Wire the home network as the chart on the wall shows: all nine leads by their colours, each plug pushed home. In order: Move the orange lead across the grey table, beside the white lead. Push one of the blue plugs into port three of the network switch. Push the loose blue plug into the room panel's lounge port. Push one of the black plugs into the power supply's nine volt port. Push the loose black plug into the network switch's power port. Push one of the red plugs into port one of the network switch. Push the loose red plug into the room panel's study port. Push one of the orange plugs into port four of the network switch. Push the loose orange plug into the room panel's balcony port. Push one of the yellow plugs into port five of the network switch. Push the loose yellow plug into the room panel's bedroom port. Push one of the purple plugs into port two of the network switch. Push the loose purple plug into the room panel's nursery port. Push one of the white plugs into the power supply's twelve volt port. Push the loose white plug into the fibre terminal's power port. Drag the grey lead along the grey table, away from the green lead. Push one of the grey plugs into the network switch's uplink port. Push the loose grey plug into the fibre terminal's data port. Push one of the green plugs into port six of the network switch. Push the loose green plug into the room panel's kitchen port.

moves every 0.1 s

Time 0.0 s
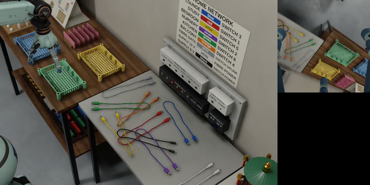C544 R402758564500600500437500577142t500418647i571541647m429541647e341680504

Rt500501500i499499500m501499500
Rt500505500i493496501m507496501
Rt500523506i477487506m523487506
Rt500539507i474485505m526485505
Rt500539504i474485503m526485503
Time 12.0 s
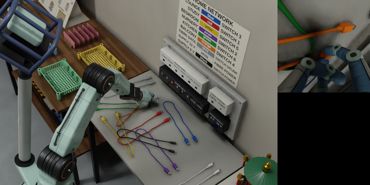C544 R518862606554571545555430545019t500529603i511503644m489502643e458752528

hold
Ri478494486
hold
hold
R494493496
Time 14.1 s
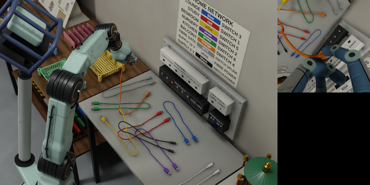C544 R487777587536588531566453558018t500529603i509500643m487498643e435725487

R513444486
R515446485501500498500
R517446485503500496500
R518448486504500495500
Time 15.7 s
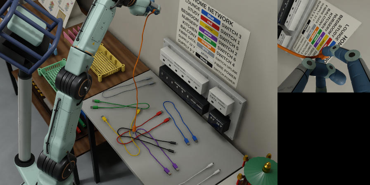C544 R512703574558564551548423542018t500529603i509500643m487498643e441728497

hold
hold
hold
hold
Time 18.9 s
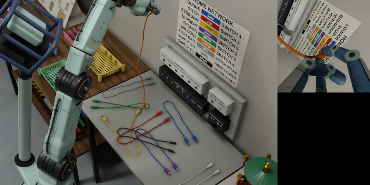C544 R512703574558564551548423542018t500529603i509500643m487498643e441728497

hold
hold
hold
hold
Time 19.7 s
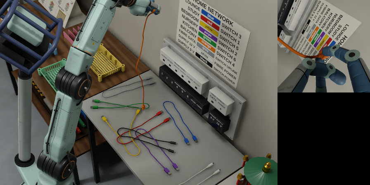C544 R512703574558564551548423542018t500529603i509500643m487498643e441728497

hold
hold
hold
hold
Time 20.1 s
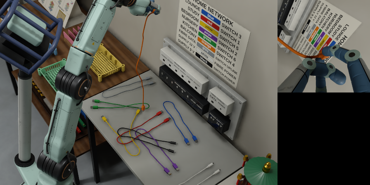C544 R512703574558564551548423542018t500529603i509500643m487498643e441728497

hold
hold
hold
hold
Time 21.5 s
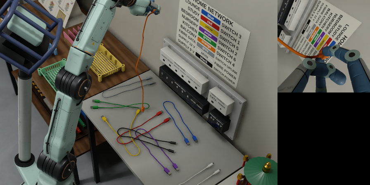C544 R512703574558564551548423542018t500529603i509500643m487498643e441728497

hold
R516503480501503499500
R532506459501507499500
R539506448501509500500
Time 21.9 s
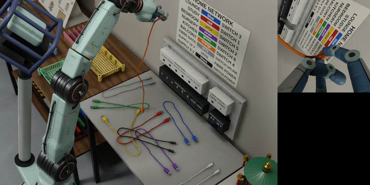C544 R520704563562562547549422538018t500529603i509500643m487498643e438726490

R539507451500509500500
R538508454500509499500
R537507452500509498500
R538507450500509499500
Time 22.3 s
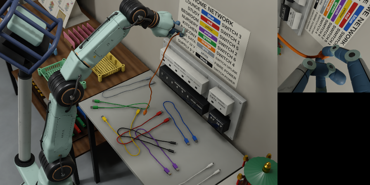C544 R537708542568561540553421531018t500529603i509500643m487498643e436725486

R538507451501509499500
R539508452501509499500
R538507451500509499500
R538507452500509499500
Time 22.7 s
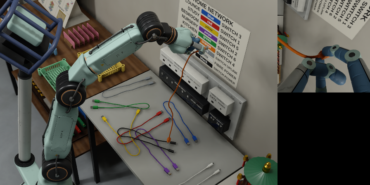C544 R551710523573560533555420524018t500529603i509500643m487498643e440726485

R538507453500509498500
R538507452500509498500
R534509455500509500500
R519517466498507505500
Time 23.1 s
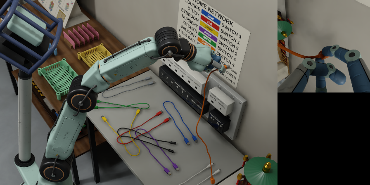C544 R569715501577560522558420516018t500529603i509500643m487498643e451729483

R501525478496505510500
R491531483496505513500
R490536482496505515500
R492539480497504515500
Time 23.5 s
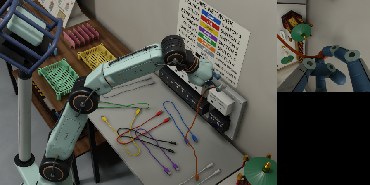C544 R565729492564575514574434516018t500529603i509500643m487498643e453730482

R492539480497504514500
R491538481497504513500
R491539482497504512500
R493540482497504511500
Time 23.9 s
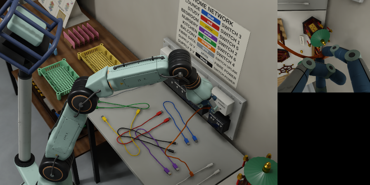C544 R562745485552585508584448514018t500529603i509500643m487498643e452729482

R493540483498504511500
R494540484498504510500
R495541484497504510500
R496541486497503509500
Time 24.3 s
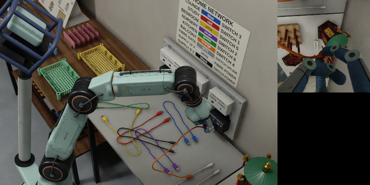C544 R559763477538592503592462510018t500529603i509500643m487498643e452729481

R496542487497503509500
R497543489497502508500
R499543491497502507500
R502543495496501506500
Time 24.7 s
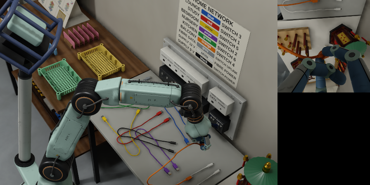C544 R558784472526597497596474508018t500529603i509500643m487498643e455731481

R504544499495500505500
R506543504495499504500
R508542509494498503500
R509542514493497501500
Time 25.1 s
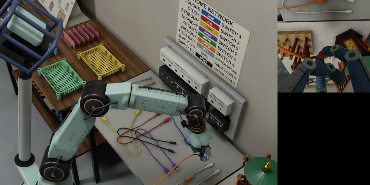C544 R561804474521597489597481512018t500529603i509500643m487498643e461734482

R509540518493495499500
R508538521494493497500
R507537524494492496500
R505535527495491495500
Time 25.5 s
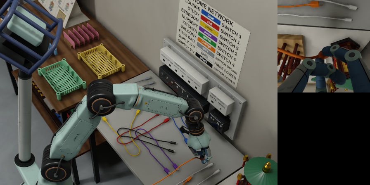C544 R564820483526595482595478524018t500529603i509500643m487498643e465737486

R503535528496491494500
R501534528496490493500
R500534529497490493500
R500535530498490493500
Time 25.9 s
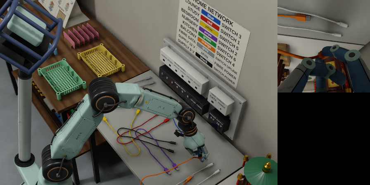C544 R566835496538590481588471538018t500529603i509500643m487498643e467738491

R501534529498490493500
R503535530499490492500
R505534529500491492500
R508532526501493493500
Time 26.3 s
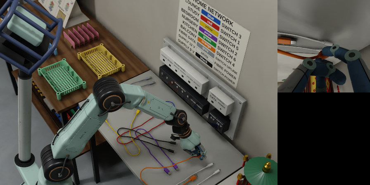C544 R568850508550585485578463550018t500529603i509500643m487498643e471743496

R511531523501495494500
R512524518501497496500
R510516512501499497500
R506507505
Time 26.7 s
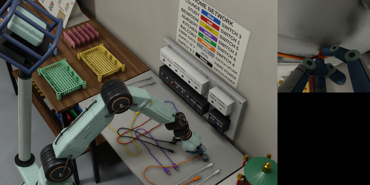C544 R573859515556582488574458553018t500529603i509500643m487498643e478750501

R502502501
hold
hold
R500500500
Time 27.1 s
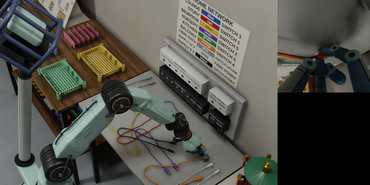C544 R573859515556582488574457553018t500529603i509500643m487498643e478750501

hold
hold
hold
hold
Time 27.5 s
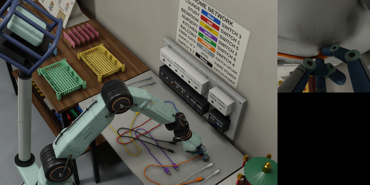C544 R573859515556582488574457553018t500529603i509500643m487498643e478750501

hold
hold
hold
Ri511506500m490506499
Ri510506499
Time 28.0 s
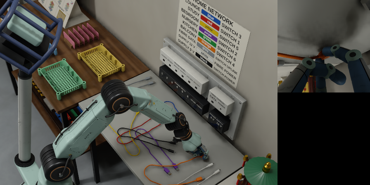C544 R573859515556582488574457553021t500529603i511501642m485500642e478750501

Ri511506499m490506498
Ri513507500m488507499
Rt500500499i505505503m498505503
Ri500504504m503505505
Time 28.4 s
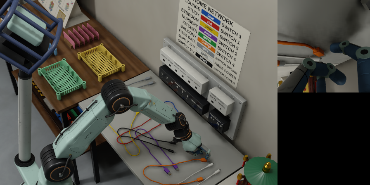C544 R573860515556582488574457553037t500529603i523508642m474507641e478750501

Ri496502504m507503504
Rm506502503
Ri497500501
Ri498500501
hold
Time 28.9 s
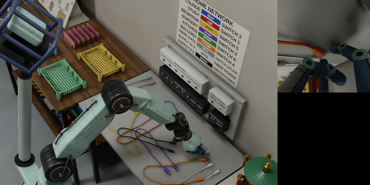C544 R573859515556582488574457553032t500529602i519510646m481510647e478750501

hold
R499489500
R499477502
R496465506501504500500
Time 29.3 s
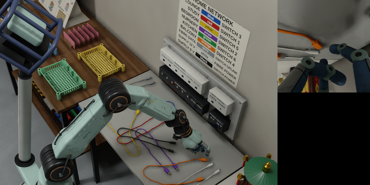C544 R572853516556582488574457552032t500529602i518510647m481510647e476748500

R493458510502509500500
R491461515505517500500
R489469518507524500500
R489477519508528499500
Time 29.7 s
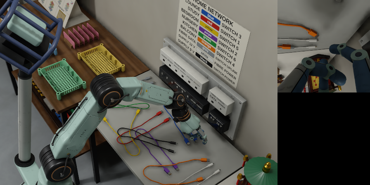C544 R568837522551583480585454525031t500529602i518510647m481510647e469743501

R489485519508528498500
R490491518507528498500
R490494518507528497500
R490497518506527495500
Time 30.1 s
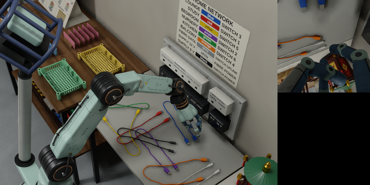C544 R563833530544584469585450483031t500529602i518510647m481510647e469745506

R491500517505527494500
R491503517505528494500
R491507518505528493500
R490511517504527493500
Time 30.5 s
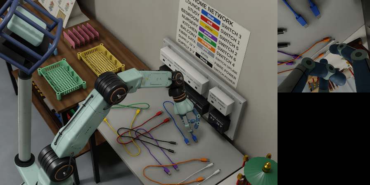C544 R559835536538583459568445451031t500529602i518510647m481510647e472751513

R490516517502526493500
R491525515501522494500
R493531513501516495500
R496528508500509497500
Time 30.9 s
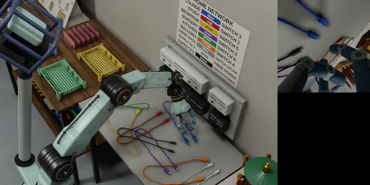C544 R555846543530581449541441430031t500529602i518510647m481510647e476761522

R498521503
R500511501
hold
hold
hold
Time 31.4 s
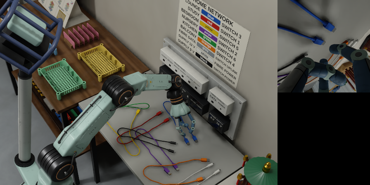C544 R555850544529581449540441430031t500529602i518510647m481510647e477765524

R500507500501500500500
R500515500
R500521499500501500500
R500523500
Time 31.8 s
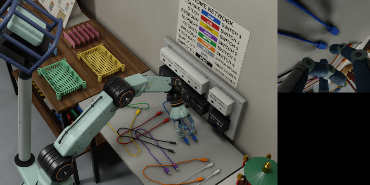C544 R555856544529581449540441430031t500528602i518510647m481510647e479767524

R499520500
R499513500501500500500
R500507500
hold
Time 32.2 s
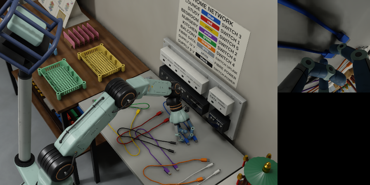C544 R555862544529581449540442429031t500529602i518510647m481510647e480770525

hold
hold
Ri492495500m508495500
Ri480489490m519489491
